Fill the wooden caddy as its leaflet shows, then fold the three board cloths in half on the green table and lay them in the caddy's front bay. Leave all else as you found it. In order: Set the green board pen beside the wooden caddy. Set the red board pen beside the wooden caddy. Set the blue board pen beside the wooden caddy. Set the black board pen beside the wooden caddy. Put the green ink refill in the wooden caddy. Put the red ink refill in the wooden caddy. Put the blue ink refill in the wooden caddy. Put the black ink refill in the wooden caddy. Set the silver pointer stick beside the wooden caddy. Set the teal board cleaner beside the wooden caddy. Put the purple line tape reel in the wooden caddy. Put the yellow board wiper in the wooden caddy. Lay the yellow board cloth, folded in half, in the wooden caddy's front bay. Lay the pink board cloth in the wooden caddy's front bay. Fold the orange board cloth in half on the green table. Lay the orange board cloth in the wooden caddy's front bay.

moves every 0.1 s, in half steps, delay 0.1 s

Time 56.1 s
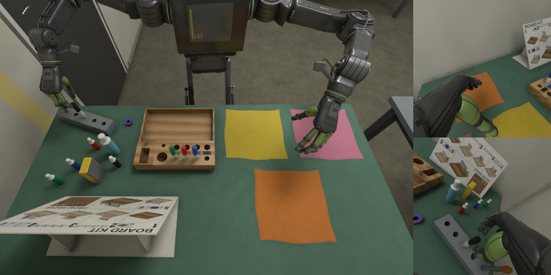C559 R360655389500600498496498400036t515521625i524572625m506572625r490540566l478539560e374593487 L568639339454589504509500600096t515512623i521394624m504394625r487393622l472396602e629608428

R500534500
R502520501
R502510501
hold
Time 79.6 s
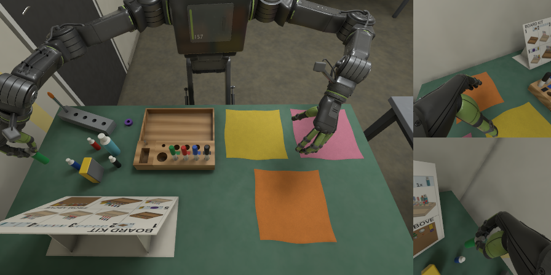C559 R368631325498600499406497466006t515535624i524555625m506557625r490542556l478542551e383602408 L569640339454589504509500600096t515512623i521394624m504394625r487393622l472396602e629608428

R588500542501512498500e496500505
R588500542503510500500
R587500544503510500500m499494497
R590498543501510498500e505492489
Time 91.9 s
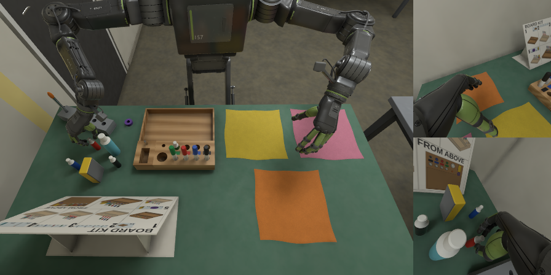C559 R381670354496600499421496439020t515529624i524564626m506565626r490540566l479539560e369599436 L569639339454589504509500600096t515512623i521394624m504394625r487393622l472396602e629608428

Rt500503500i500494500m500495500
Rt500503500i500494500m500495500
Rt500504500i500494500m500495500
Ri500494500m500494500
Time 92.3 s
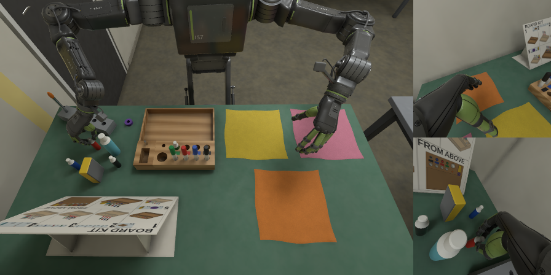C559 R381670354496600499421496439009t515533624i524556626m506559626r490540566l479539560e369599436 L569639339454589504509500600096t515512623i521394624m504394625r487393622l472396602e629608428

Rt500501499i499498499m500498499
Rt500506498i499498498m500497498r500500499l500500499
Rt501510497i499498498m500497497r500500497l501500497
Rt501508498i499498499m500497498
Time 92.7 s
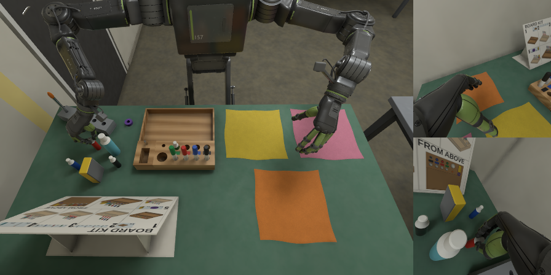C559 R381670354496600499421496439007t515533624i524553625m506557626r490540566l479539559e369599436 L569640339454589504509500600096t515512623i521394624m504394625r487393622l472396602e629608428

Rm500496498r500500497l501500497
Rt500506498r500500497l500500497
hold
R502496501r500500497l500500498
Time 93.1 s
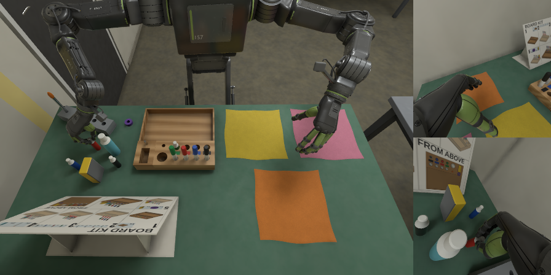C559 R381670354496600499421496439006t515535624i523554625m506557625r490540561l479539555e369599436 L569640339454589504509500600096t515512623i521394624m504394625r487393622l472396602e629608428

R502490501i500497499r500501497l500501498
R502482501
R500468503
R500454503m500495498r500501499l500501499
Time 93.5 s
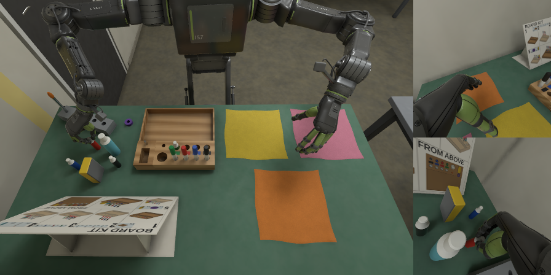C559 R381669354496600499421496439006t515535624i524554625m506557625r490541558l479540553e369599436 L569640339454589504509500600096t515512623i521394624m504394625r487393622l472396602e629608428

R500442503
R502436501
R502434501t500507498i499498500r499501499l500501499
R500434500
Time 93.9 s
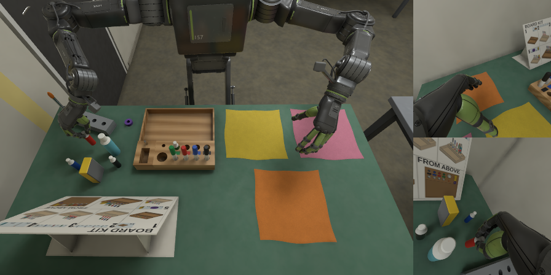C559 R381657354496600498421496439006t515534624i524553625m506557625r490541558l478541552e369598439 L569639339454589504509500600096t515512623i521394624m504394625r487393622l472396602e629608428

R500434500
R502434501
R506434502
R517438500
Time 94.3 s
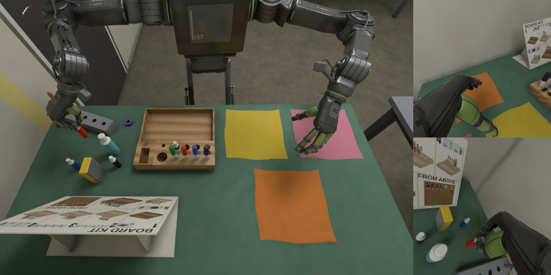C559 R381641354496600498421496439006t515535624i523554626m506557625r490542557l478542551e369596439 L569640339454589504509500600096t515512623i521394624m504394625r487393622l472396602e629608428

R541450498500508500500
R564462497500520500500
R581478494500526500500
R591492494500526500500
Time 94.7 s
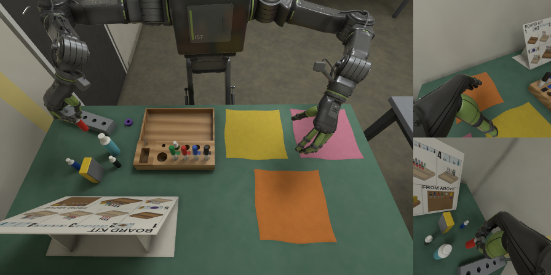C559 R389632353496600499417496445006t515535624i523554626m506557625r490542557l478542551e371592433 L568639339455589504509500600096t515512623i521394624m504394625r487393622l472396602e629608428

R595498495502526501500t500508498i500498499m499494498r500501499
R595500495502526501500t500509497m499494497e551458416
R594498494500524500500t500510497i499497498m500493497e562446421
R592496495498524499500i499497499e573434430
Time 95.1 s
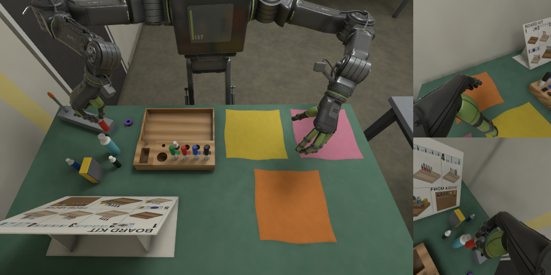C559 R410632352495600500408496462005t515535624i524553625m506557626r490543556l478542551e380583415 L569639339454589504509500600096t515512623i521394624m504394625r487393622l472396602e629608428

R592498495500522500500t500510497e581436436
R592498493500520500500m499493497e588444440
R592498493500516500500e589456446
R592496493500512500500e585470451
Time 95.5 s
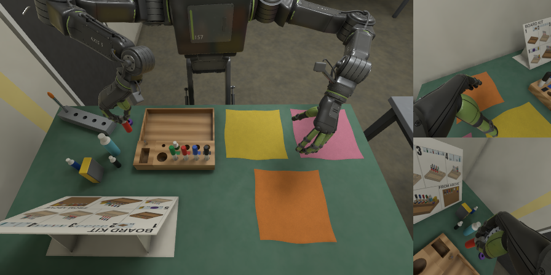C559 R430632350495600500403495478005t515535624i524553625m506557625r490543556l478542551e398570401 L569640339454589504509500600096t515512623i521394624m504394625r487393622l472396602e629608428

R592498493500510500500e591470457
R592498493500510500500e591478463
R592498493500510500500e594482469
R589502493501510498500e598486475
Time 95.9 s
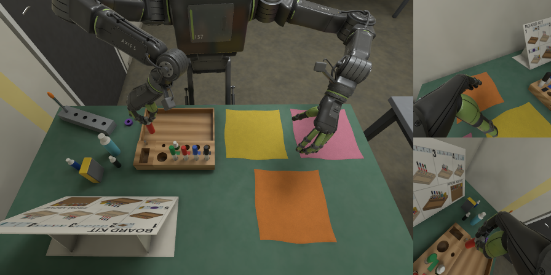C559 R454631348494600501401494488005t515535624i524553625m506557625r490543556l478542551e424562390 L569640339454589504509500600096t515512623i521394624m504394625r487393622l472396602e629608428

R584508494498512499500e589500476
R576520494498512499500e579520473
R560538496e562530476
R538550498
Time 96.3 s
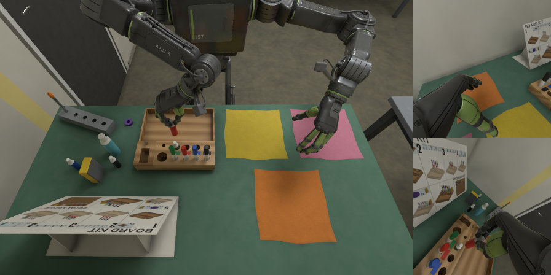C559 R471634347494600501400494496005t515535624i524553625m506557625r490543556l478542551e438563386 L569640339454589504509500600096t515512623i521394624m504394625r487393622l472396602e629608428

R520558500t499508498i500498499m500494497
R507562500t499506498
R500558503500500500500e506544482
R498550503i500499500
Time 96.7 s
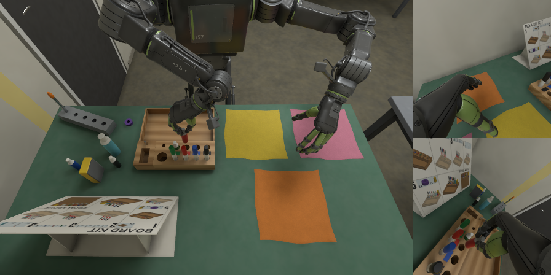C559 R477649346495600502400495496005t515535624i524553625m506557625r490543556l478542551e445574381 L569640339454589504509500600096t515512623i521394624m504394625r487393622l472396602e629608428

R498534503t499507498m500495498
R498520503
hold
R499500502
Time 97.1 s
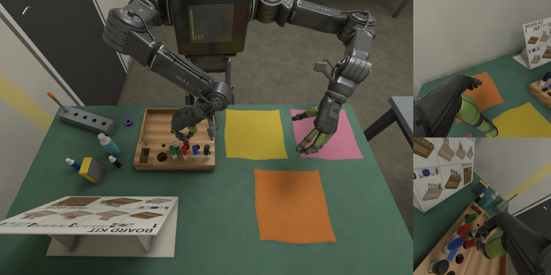C559 R477656347494600502400494496006t515535624i524553625m506557626r490543556l478542551e445577379 L569640339454589504509500600096t515512623i521394624m504394625r487393622l472396602e629608428

R499498502
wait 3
R496498502
hold
R496498502
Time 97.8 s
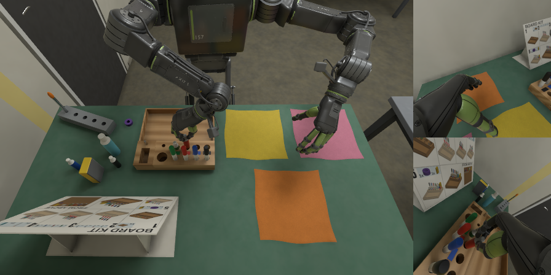C559 R477656347495600502400495496006t515535624i524553625m506557626r490543556l478542551e445577379 L569640339454589504509500600096t515512623i521394624m504394625r487393622l472396602e629608428

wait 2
R496500502
R496502502
R497504500
R497504500
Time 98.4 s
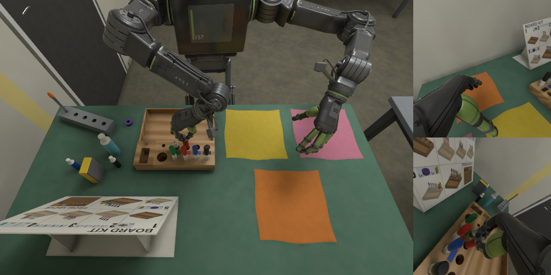C559 R476656347495600502400495496006t515535624i524553625m506557626r490543556l478542551e445577379 L569640339454589504509500600096t515512623i521394624m504394625r487393622l472396602e629608428

hold
R499502502
R499506502
R498512503
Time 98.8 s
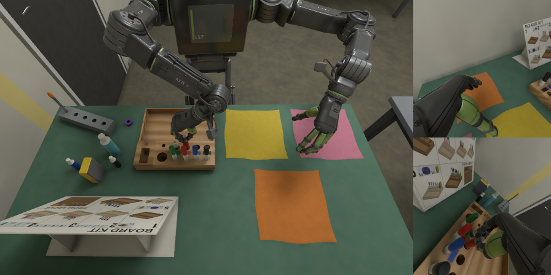C559 R476657346495600502400495496006t515535624i524553625m506557626r490543556l478542551e445578379 L569640339454589504509500600096t515512623i521394624m504394625r487393622l472396602e629608428

R498516503
R499520502
R499522502
R497522500
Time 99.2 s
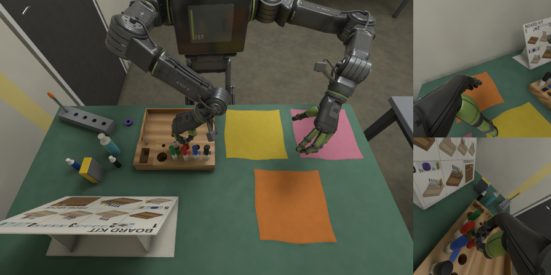C559 R476662346494600502400495496006t515535624i524553625m506557626r490543556l478542551e446581378 L569640339454589504509500600096t515512623i521394624m504394625r487393622l472396602e629608428

R497518500t500507498m500494497
R498514503
R498508503
R499504502
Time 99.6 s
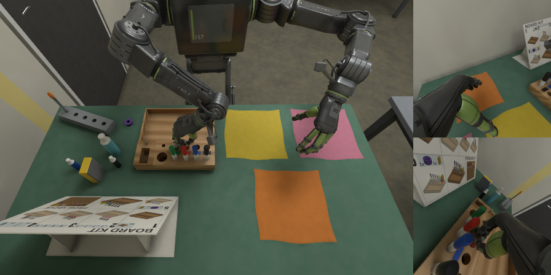C559 R476666346494600502400495496006t515535624i524553625m506557625r490543556l478542551e446583378 L569640339454589504509500600096t515512623i521394624m504394625r487393622l472396602e629608428

hold
hold
hold
Rt500504499m500497499
Rt501500500i500499500m500499500
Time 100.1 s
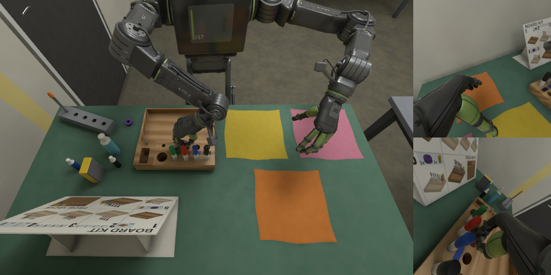C559 R476667346494600502400495496006t515534624i524553625m506557625r490543556l478542551e446584378 L569640339454589504509500600096t515512623i521394624m504394625r487393622l472396602e629608428

Rt500498500i500502500m500502500
Rt500496500i500505500m500504500
Rt499496500i500505500m500505500
Ri500505500m500504500r500500501
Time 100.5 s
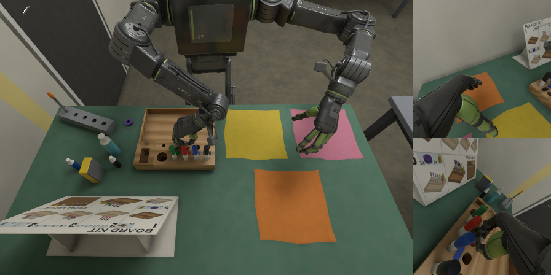C559 R476667346494600502400495496012t515531624i524556625m507560626r490543556l478542551e446584378 L569640339454589504509500600096t515512623i521394624m504394625r487393622l472396602e629608428

Rt500501500i500506500r500498504l500500503
Rt500501500r500499503
Rl500500503
Rr500500502
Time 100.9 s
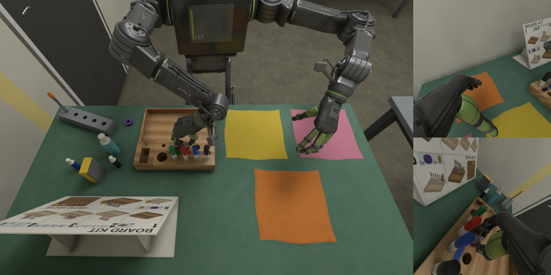C559 R476666346494600502400495496017t515531624i524563625m506563626r490542560l478542554e446584378 L569640339454589504509500600096t515512623i521394624m504394625r487393622l472396602e629608428

Rr500499503
Rr500500502l500499501
Rr500500502
Rr500500501
R498494503l501499501
R498488503
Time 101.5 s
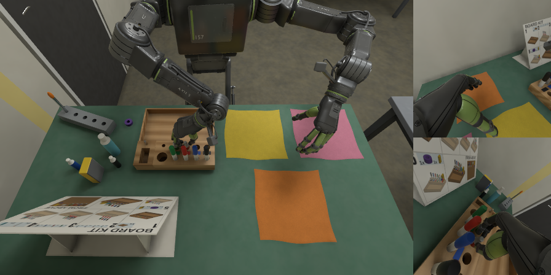C559 R476666346494600502400495496017t515531624i524563625m506563626r490541563l478541556e446584378 L569640339454589504509500600096t515512623i521394624m504394625r487393622l472396602e629608428

R499474502r500500501
R497458500r500500502l500500502e500472507
R497446500
R499438502r500500502
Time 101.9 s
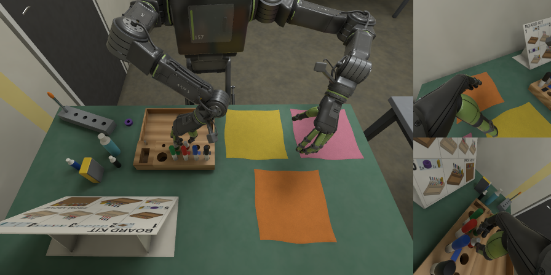C559 R476661346495600502400495496018t515531624i524563625m507563626r490541564l478540557e446580378 L569640339454589504509500600096t515512623i521394624m504394625r487393622l472396602e629608428

R498434503l501500501
R493434502r500499501
R478442499
R462452497500498500500l500499501
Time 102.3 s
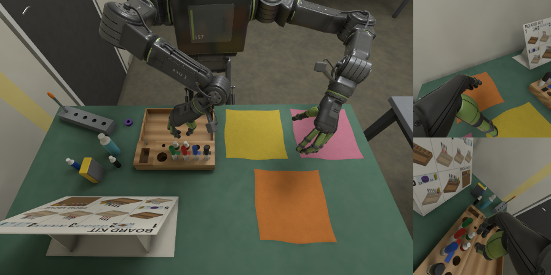C559 R476646346495600501400495496018t515531624i524563625m507563626r490540566l479540559e442571382 L569640339454589504509500600096t515512623i521394624m504394625r487393622l472396602e629608428

R441470496500492500500e453474517
R423486494500484500500e437480519
R411496492500480500500e425488522
R405500491500480500500e421492527
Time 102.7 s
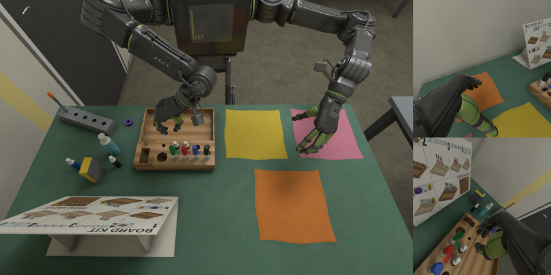C559 R464641345494600501401495490018t515531624i524563625m507563626r490540566l479539559e432567385 L569640339454589504509500600096t515512623i521394624m504394625r487393622l472396602e629608428

R403500491500482500500e423496531
R404498492500482500500
R404498492500482500500
R405500491500482500500e419520540
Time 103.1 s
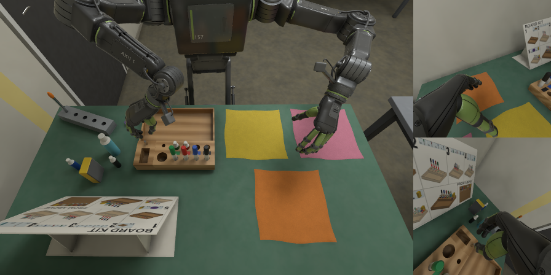C559 R441641342495600501404495474018t515531624i524563625m507563626r490540566l479539559e410567394 L569640339454589504509500600096t515512623i521394624m504394625r487393622l472396602e629608428

R404500489500482500500e419530543
R403500491500482500500e420538546
R404500492498482499500e425542549
R404500492497482500500e431548551
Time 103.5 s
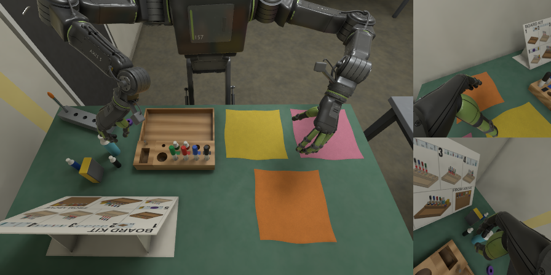C559 R422641339495600500408495462018t515531624i524563625m507563626r490540566l479539559e396572401 L569640339454589504509500600096t515512623i521394624m504394625r487393622l472396602e629608428

R405498491499482502500e441546551
R405498491500482500500e448544551
R404500489500482500500
R404500489499482502500
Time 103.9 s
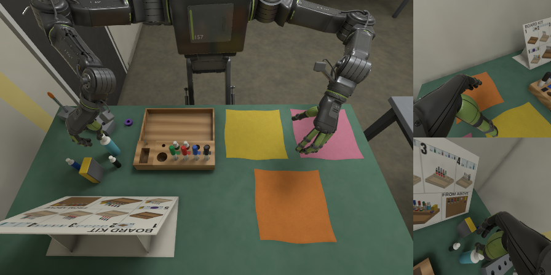C559 R399641336495600499415496448018t515531624i524563625m507563626r490540566l479539559e380584415 L569639339454589504509500600096t515512623i521394624m504394625r487393622l472396602e629607428

R410498491499482502500
R416498493498480499500
R428502494498480499500
R441508496499484502500
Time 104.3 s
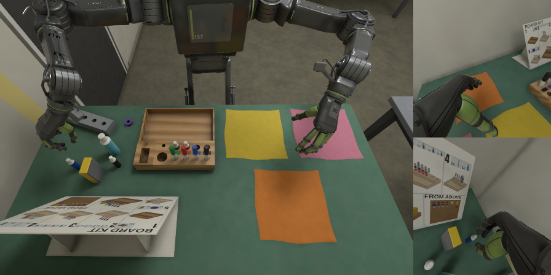C559 R379642334496600498423496436018t515531624i524563625m507563626r490540566l478539559e374589424 L569640339454589504509500600096t515512623i521394624m504394625r487393622l472396602e629608428

R454518496499492502500
R461532496
R471544499
R484550501
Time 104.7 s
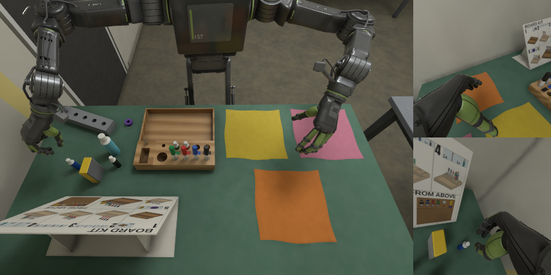C559 R368647332495600498427495432018t515531624i524563625m507563626r490540566l479539559e373592425 L569640339454589504509500600096t515512623i521394624m504394625r487393622l472396602e629608428

R493548502
R499542502
R502532501
R502520501
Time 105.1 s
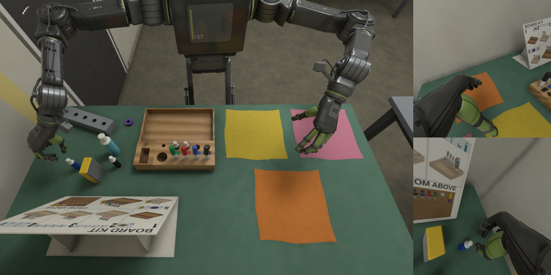C559 R367658332495600498427495432018t515531624i524563625m507563626r490540566l479539559e374595424 L569639339454589504509500600096t515512623i521394624m504394625r487393622l472396602e629608428

R502508501
hold
R500498503
hold
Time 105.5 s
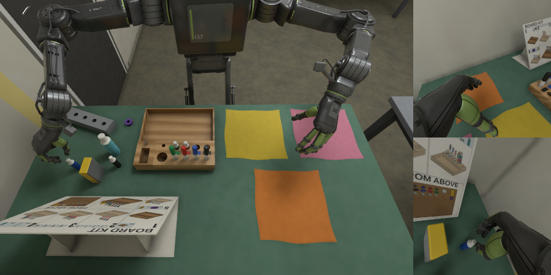C559 R367660332495600498427495432018t515531624i524563625m507563626r490540566l479539559e374595424 L569639339454589504509500600096t515512623i521394624m504394625r487393622l472396602e629607428

hold
hold
R503496502
R504496501
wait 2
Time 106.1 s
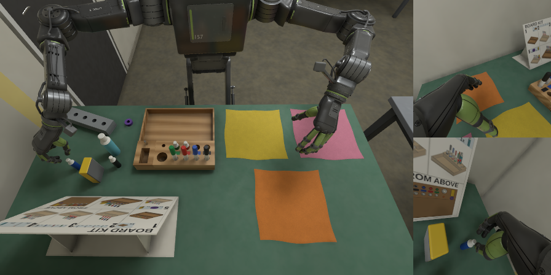C559 R367660332495600498427495432018t515531624i524563625m507563626r490540566l479539559e374595424 L569639339454589504509500600096t515512623i521394624m504394625r487393622l472396602e629608428

Rt500499500i499501500m500501499
R500500503t500496500i499504500m500504499
R500504503i500504500m500504500
R500512503
R502518501
R503522502
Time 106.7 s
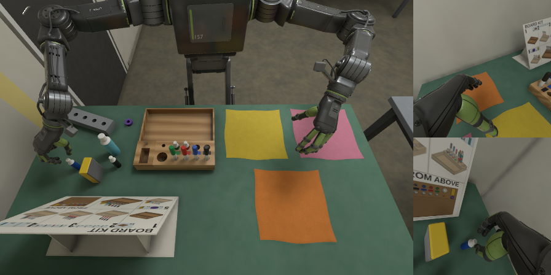C559 R367662332495600498427495432025t515527624i524567625m507567625r490540566l479539559e374595424 L569639339454589504509500600096t515512623i521394624m504394625r487393622l472396602e629608428

R500524503
R500522503
R500520503
R502514501
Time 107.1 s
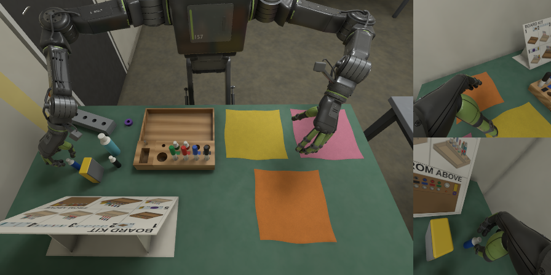C559 R367668332495600498427495432025t515527624i524567625m507567625r490540566l479539559e374597422 L569640339454589504509500600096t515512623i521394624m504394625r487393622l472396602e629608428

R502508501
hold
hold
hold
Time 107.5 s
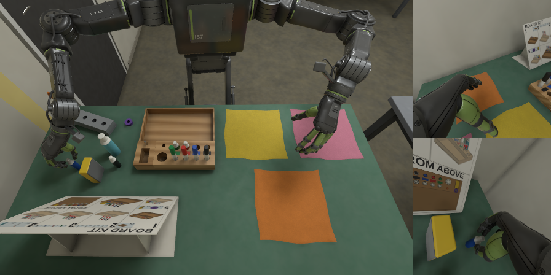C559 R367670332495600498427495432025t515527624i524567625m507567625r490540566l479539559e374597422 L569639339454589504509500600096t515512623i521394624m504394625r487393622l472396602e629608428

Rt500505500i500495500m500495500
hold
Ri500495500m500495500
Rt500503500i500495500m500495500
Rt500503500i500495500m500495500
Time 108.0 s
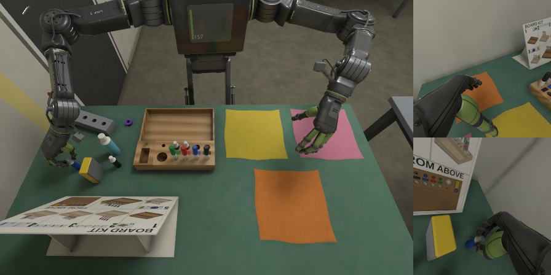C559 R367670332495600498427495432015t515531624i524562625m507562625r490540566l479539559e374597422 L569639339454589504509500600096t515512623i521394624m504394625r487393622l472396602e629607428

Rt500503500i500494500m500495500
Rt500504500i500494500m500494500
Rt500499500i500494500m500499500
Rt500501500i499497500m500498499
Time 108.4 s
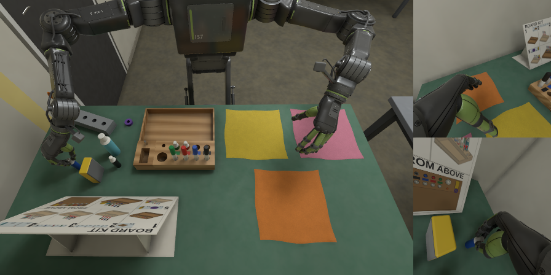C559 R367670332495600498427495432008t515533625i524555626m507557626r490540566l478539559e374597422 L569639339454589504509500600096t515512623i521394624m504394625r487393622l472396602e629607428

Rt500506499i499498499m499496498
Rt501511497i499498498m499495498r500500497l501500497
Rt501509497
Rt501509498i499496499m500494498r500500497
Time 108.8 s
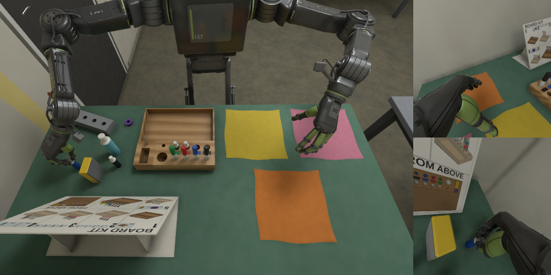C559 R367670332495600498427495432006t515534624i524554625m506557626r490540564l479539558e374597422 L569640339454589504509500600096t515512623i521394624m504394625r487393622l472396602e629608428

Rt500508498r500500497l501501497
hold
Rr500500497
Rr500501497l500500498
R500494503
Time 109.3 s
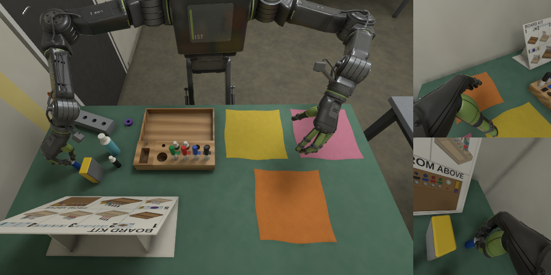C559 R367670332495600498427495432005t515534625i524553626m506557626r490540561l479540554e374597422 L569639339454589504509500600096t515512623i521394624m504394625r487393622l472396602e629608428

R500488503
R502474501t499509497r500501498l500501499
R502458501
R502446501
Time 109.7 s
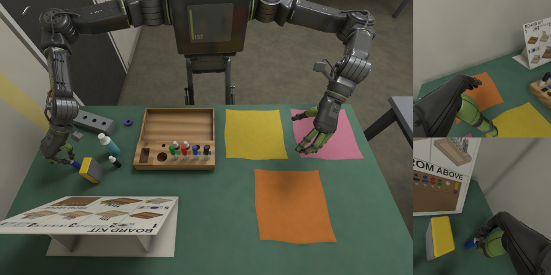C559 R367667332495600498427495432005t515534625i524553626m506557626r490541558l479540553e374597422 L569640339454589504509500600096t515512623i521394624m504394625r487393622l472396602e629608428

R500436503i500497499r499501499l500501499
R500432503
R502432501e500480507
R500432500e501478506
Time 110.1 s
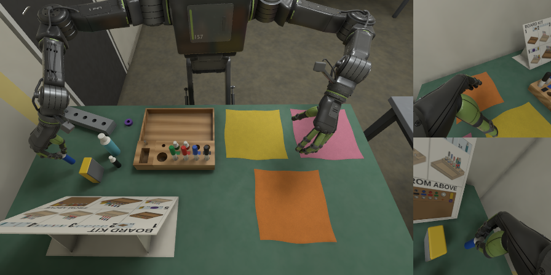C559 R367655332495600498427495432005t515534624i524553625m506557626r490542557l478541551e373595425 L569639339454589504509500600096t515512623i521394624m504394625r487393622l472396602e629607428

R502432501
R506432502
R514436505
R533444509500504500500
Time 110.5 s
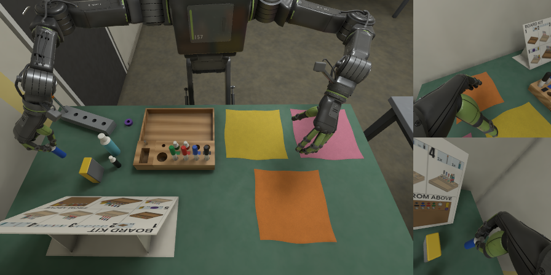C559 R368640332495600498426495432005t515535624i524552625m506557626r490542557l478542551e373591426 L569639339454589504509500600096t515512623i521394624m504394625r487393622l472396602e629608428

R557460514500512500500
R577476519500518500500
R588490525500520500500i499498499m500493497r500501500e515476476
R593496525500520500500t500510497m500492496r500501499
